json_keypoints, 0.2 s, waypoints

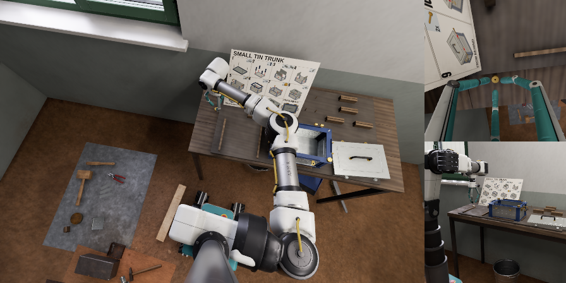R 624 168 49, 0 0 -100, -85 52 0, 29, tips 0 -21 200, 18 11 199, -18 10 199. Base. Camera 44 14 1052, 34 11 -93, 29 -96 0
{"arm": {"points": [623.3, 167.6, 168.8, 644.4, 155.4, 48.7, 602.7, 180.8, 48.8], "thumb": [0.0, -20.9, 200.0], "index": [17.9, 11.0, 198.9], "middle": [-17.7, 10.3, 199.1]}, "base": [0.0, 0.0, 0.000]}

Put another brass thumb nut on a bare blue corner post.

{"arm": {"points": [624.1, 167.7, 133.0, 645.2, 155.3, 13.0, 603.4, 180.9, 13.0], "thumb": [0.0, -20.8, 200.0], "index": [18.0, 10.9, 198.9], "middle": [-17.8, 10.3, 199.1]}, "base": [0.0, -0.6, 0.000]}
